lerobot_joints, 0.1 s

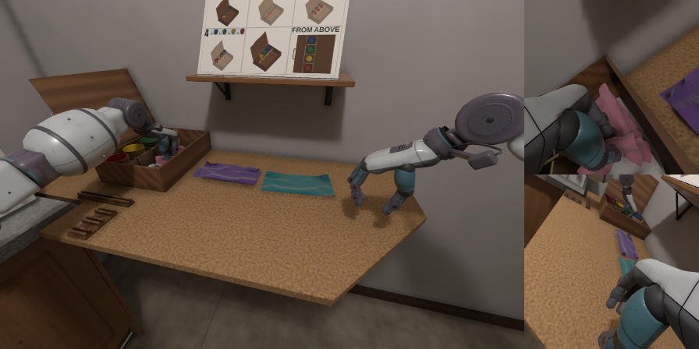R joints 110 60 -65 113 96 -69 -11, 681 -183 1007, 0 0 -100, 46 89 0, 40, tips 21 28 153, 30 88 155, 6 88 154. L joints 104 53 -58 68 68 -64 6, 938 511 932, 1 2 -100, -100 7 -1, 0, tips 20 -44 154, 30 -62 155, 6 -61 154. Torso joints 356. Base. Head 10 32. Camera 247 15 1328, 84 14 -52, 17 -99 0
{"right_j1.pos": 110.0, "right_j2.pos": 59.6, "right_j3.pos": -65.5, "right_j4.pos": 112.7, "right_j5.pos": 96.3, "right_j6.pos": -68.6, "right_j7.pos": -11.4, "right_grip.pos": 33, "right_thumb_x.pos": 21.1, "right_thumb_y.pos": 27.8, "right_thumb_z.pos": 152.9, "right_index_x.pos": 30.0, "right_index_y.pos": 87.9, "right_index_z.pos": 154.5, "right_middle_x.pos": 5.7, "right_middle_y.pos": 88.2, "right_middle_z.pos": 154.4, "left_j1.pos": 103.9, "left_j2.pos": 53.3, "left_j3.pos": -57.8, "left_j4.pos": 67.7, "left_j5.pos": 68.5, "left_j6.pos": -63.7, "left_j7.pos": 5.8, "left_grip.pos": 0, "left_thumb_x.pos": 20.1, "left_thumb_y.pos": -43.9, "left_thumb_z.pos": 154.3, "left_index_x.pos": 29.9, "left_index_y.pos": -61.6, "left_index_z.pos": 154.5, "left_middle_x.pos": 5.7, "left_middle_y.pos": -61.0, "left_middle_z.pos": 154.2, "t1.pos": 355.7, "forward.pos": 0.0, "left.pos": 0.0, "turn_left.pos": 0.0, "pan.pos": 9.7, "tilt.pos": 31.5}

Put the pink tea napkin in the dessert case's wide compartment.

{"right_j1.pos": 110.0, "right_j2.pos": 59.6, "right_j3.pos": -65.4, "right_j4.pos": 112.7, "right_j5.pos": 96.3, "right_j6.pos": -68.6, "right_j7.pos": -11.4, "right_grip.pos": 33, "right_thumb_x.pos": 21.2, "right_thumb_y.pos": 28.2, "right_thumb_z.pos": 152.9, "right_index_x.pos": 30.0, "right_index_y.pos": 87.9, "right_index_z.pos": 154.5, "right_middle_x.pos": 5.7, "right_middle_y.pos": 88.2, "right_middle_z.pos": 154.4, "left_j1.pos": 104.3, "left_j2.pos": 52.9, "left_j3.pos": -57.7, "left_j4.pos": 67.1, "left_j5.pos": 68.4, "left_j6.pos": -64.0, "left_j7.pos": 5.5, "left_grip.pos": 13, "left_thumb_x.pos": 21.1, "left_thumb_y.pos": -37.0, "left_thumb_z.pos": 152.7, "left_index_x.pos": 29.8, "left_index_y.pos": -78.2, "left_index_z.pos": 155.1, "left_middle_x.pos": 5.7, "left_middle_y.pos": -76.3, "left_middle_z.pos": 154.2, "t1.pos": 355.7, "forward.pos": 0.0, "left.pos": 0.0, "turn_left.pos": 0.0, "pan.pos": 9.6, "tilt.pos": 31.5}
